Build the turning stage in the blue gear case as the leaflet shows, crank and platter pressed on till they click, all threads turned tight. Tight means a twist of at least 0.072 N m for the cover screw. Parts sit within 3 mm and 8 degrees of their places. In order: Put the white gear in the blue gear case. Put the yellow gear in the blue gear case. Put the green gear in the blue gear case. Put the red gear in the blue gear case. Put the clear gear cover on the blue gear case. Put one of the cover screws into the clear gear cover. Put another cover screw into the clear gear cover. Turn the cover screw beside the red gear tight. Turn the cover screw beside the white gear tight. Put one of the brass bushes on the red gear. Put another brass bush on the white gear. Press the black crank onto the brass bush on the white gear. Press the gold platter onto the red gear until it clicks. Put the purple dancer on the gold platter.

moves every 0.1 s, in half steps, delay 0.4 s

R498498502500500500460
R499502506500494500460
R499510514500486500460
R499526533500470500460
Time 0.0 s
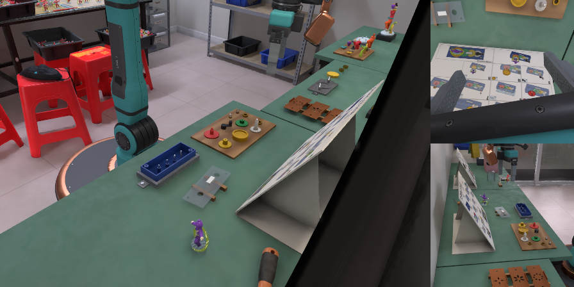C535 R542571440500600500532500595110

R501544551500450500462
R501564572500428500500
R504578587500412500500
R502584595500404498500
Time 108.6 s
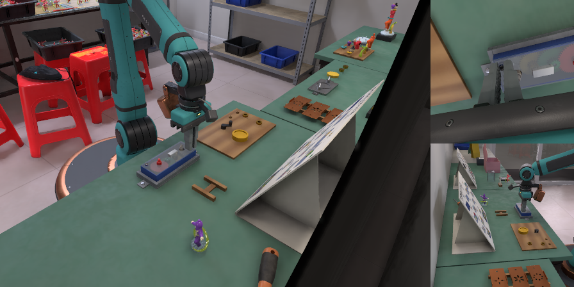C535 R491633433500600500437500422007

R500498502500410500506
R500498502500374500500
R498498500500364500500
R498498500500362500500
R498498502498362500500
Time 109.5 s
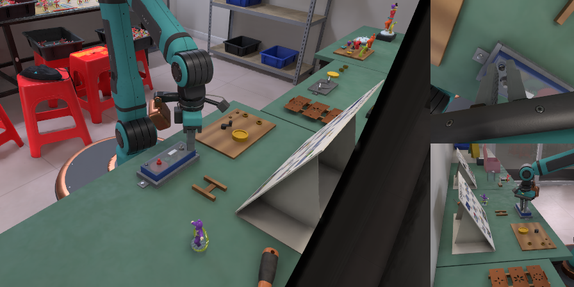C535 R491633433500600500523500403013

R500498502500362500500
R498498500498362500500
R498498500498362500500
R498498502500362500500
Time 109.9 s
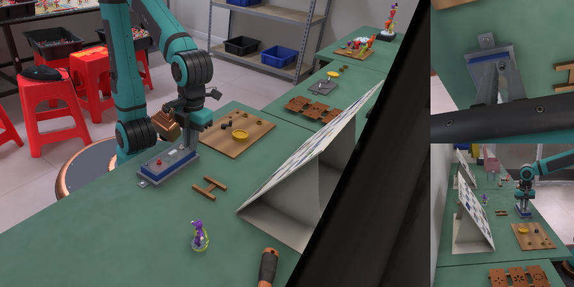C535 R491633433500600500581500441013

R498498502500362500500
R498498502500362500500
R498498502500362500500
R500498502500362500500
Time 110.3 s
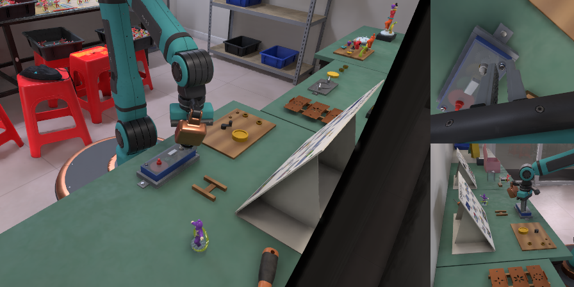C535 R491633433500600500596500528013

R500498500500362500500
R500498500500362500500
R498498500500362500500
R498498502500362500500
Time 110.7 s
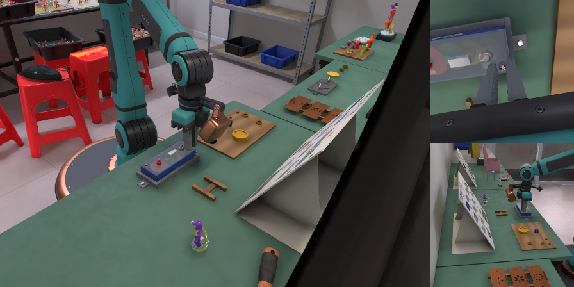C535 R491633433500600500546500589013

R498498502500362500500
R498498502500362500500
R500498500500362500500
R500498500500362500500
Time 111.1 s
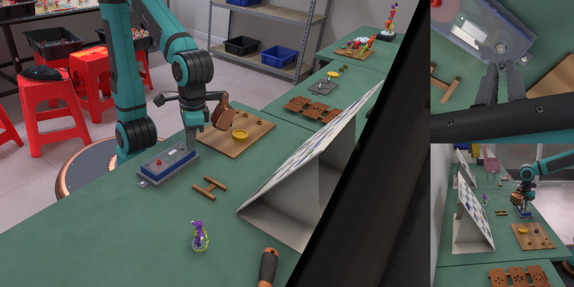C535 R491633433500600499468501595013

R500498500500362500500
R498498502500368502500
R498498502500406502500
R498498502500456502487
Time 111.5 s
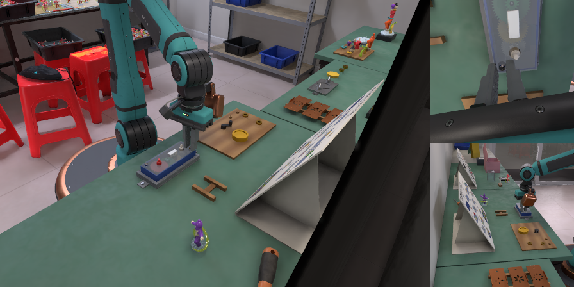C535 R491633433500600499409501542013

R500498502500528500500
R500498502500584500500
R500498502500620498500
R498498502500634498500
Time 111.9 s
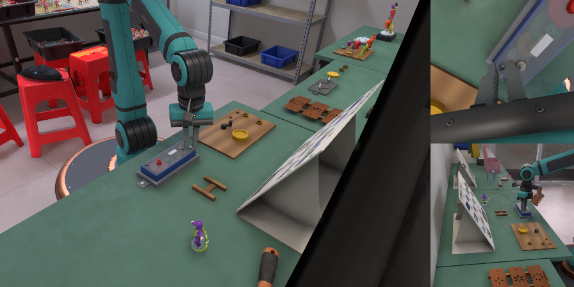C535 R491633433500600500403500476013

R498498502500638498500
R500498502500640498500
R500498500500638498500
R500498500500638498500
